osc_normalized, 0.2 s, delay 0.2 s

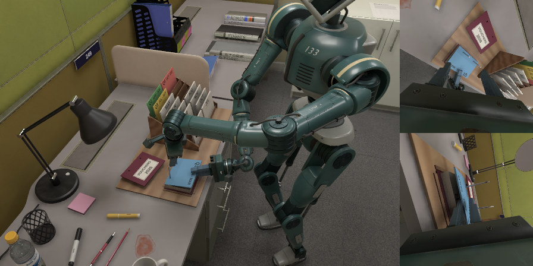R 512 29 50, 96 -21 -16, 15 -9 98, 13. L 606 76 229, 8 -34 -94, -3 -94 33, 70. Base. Camera 703 883 1047, -18 -72 -67, -96 26 -2

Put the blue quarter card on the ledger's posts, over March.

[-0.098, 0.023, 0.028, 0.004, 0.006, 0.000, 0.76, 0.000, 0.000, 0.000, 0.000, 0.000, 0.000, -0.27, 0.000, 0.000, 0.000]
